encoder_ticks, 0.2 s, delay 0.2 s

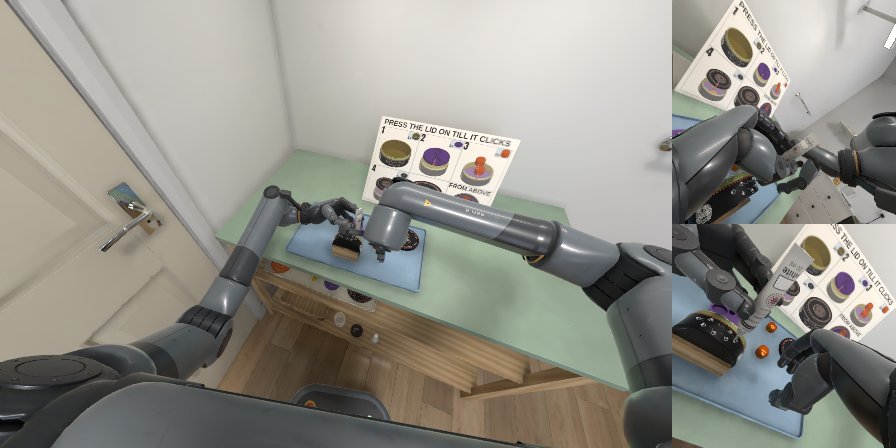R joints 59 48 -64 112 -142 95 -92, 495 -75 883, -6 -7 -100, 95 -32 -3, 36, tips 17 21 124, 26 73 125, 6 73 124, -13 40 67. L joints 22 14 -4 83 106 -80 14, 529 15 953, -60 -80 5, -80 60 -1, 14, tips 18 -30 124, 25 -61 126, 6 -59 124, -14 -43 56. Torso joints 649. Base. Camera 127 11 1401, 65 9 -75, 14 -99 0
2723,2596,1317,3321,437,3126,999,36,17,21,124,26,73,125,6,73,124,-13,40,67,2294,2204,1998,2991,3257,1135,2202,14,18,-30,124,25,-61,126,6,-59,124,-14,-43,56,649,0,0,2048

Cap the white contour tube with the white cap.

2723,2596,1317,3320,437,3126,999,36,17,21,124,26,73,125,6,73,124,-13,40,66,2293,2207,1997,3021,3254,1144,2231,0,18,-38,122,25,-55,124,6,-55,122,-14,-43,56,649,0,0,2048
